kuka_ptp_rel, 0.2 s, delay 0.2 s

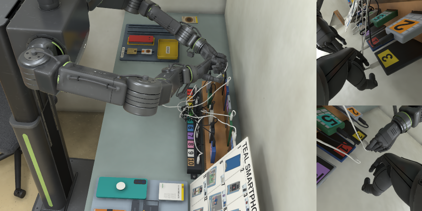R joints 90 16 -119 97 -18 -54 36, 623 51 234, 98 -12 -14, 12 99 0, 9, tips 14 24 90, 15 55 91, 5 36 63, -8 34 56, -18 33 50. L joints 47 51 -64 97 18 -8 -34, 643 175 188, 96 5 -26, -5 100 0, 13, tips 14 -22 91, 14 -57 91, 6 -36 61, -9 -35 53, -18 -33 49. Torso joints 790. Base. Camera 492 -991 1109, -7 70 -71, 99 11 0

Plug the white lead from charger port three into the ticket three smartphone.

R: PTP_REL {A1 0.01, A2 0.00, A3 0.00, A4 0.05, A5 0.01, A6 -0.05, A7 -0.02}
R: GRIP(8.4)
L: PTP_REL {A1 -2.74, A2 1.55, A3 2.53, A4 4.06, A5 -1.22, A6 -1.95, A7 0.53}
L: GRIP(12.5)
L: SET_index({index_x 0.4, index_y 0.9, index_z 1.1})
